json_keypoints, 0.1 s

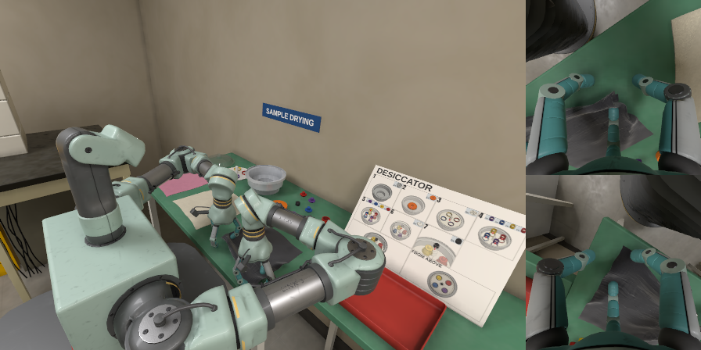R 343 -80 18, 0 -14 -99, 0 99 -14, 60, tips 0 -38 147, 32 18 146, -35 20 146. L 364 149 18, 1 14 -99, -1 99 14, 62, tips 0 39 146, 33 -20 146, -34 -19 147. Base. Camera -9 -484 616, 60 67 -44, 76 -65 3
{"right": {"points": [342.6, -63.4, 136.7, 342.5, -119.5, 23.3, 342.7, -39.8, 12.4], "thumb": [0.0, -37.9, 146.5], "index": [32.5, 17.8, 146.4], "middle": [-34.6, 19.6, 146.5]}, "left": {"points": [362.7, 132.7, 136.8, 363.7, 189.6, 23.5, 364.2, 108.5, 12.4], "thumb": [0.0, 39.1, 146.5], "index": [33.4, -19.5, 146.2], "middle": [-34.1, -19.2, 146.8]}, "base": [0.0, 0.0, 0.000]}

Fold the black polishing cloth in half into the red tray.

{"right": {"points": [339.0, -63.4, 134.5, 338.5, -120.8, 21.5, 338.4, -39.8, 10.0], "thumb": [0.0, -38.0, 146.5], "index": [37.6, 19.9, 147.3], "middle": [-30.6, 18.7, 146.4]}, "left": {"points": [359.6, 132.6, 134.8, 359.4, 188.4, 21.6, 359.6, 111.0, 10.5], "thumb": [0.0, 39.2, 146.4], "index": [34.2, -20.3, 146.5], "middle": [-27.2, -17.5, 146.2]}}
